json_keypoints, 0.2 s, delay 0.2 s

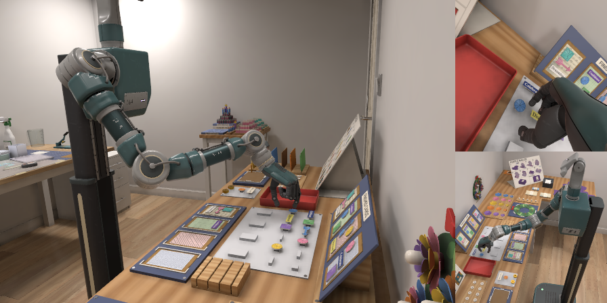R 601 52 36, 1 0 -100, 100 -5 1, 25, tips 15 20 124, 15 75 126, 7 44 74, -10 41 66, -22 39 59. Base. Camera 740 -919 420, -31 93 -21, 95 31 -4
{"arm": {"points": [600.5, 52.5, 155.9, 578.8, 53.4, 35.8, 623.3, 51.4, 36.0], "thumb": [15.0, 19.5, 124.1], "index": [15.0, 74.5, 125.6], "middle": [6.6, 43.7, 74.0], "ring": [-10.1, 40.6, 66.2], "little": [-21.5, 38.8, 59.3]}, "base": [0.0, 0.0, 0.000]}

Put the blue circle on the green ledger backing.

{"arm": {"points": [619.5, 65.9, 154.7, 600.3, 67.0, 34.1, 645.0, 64.9, 35.3], "thumb": [15.1, 19.6, 124.1], "index": [15.0, 74.7, 125.1], "middle": [6.6, 43.6, 74.0], "ring": [-10.1, 40.5, 65.3], "little": [-21.3, 38.9, 59.5]}}
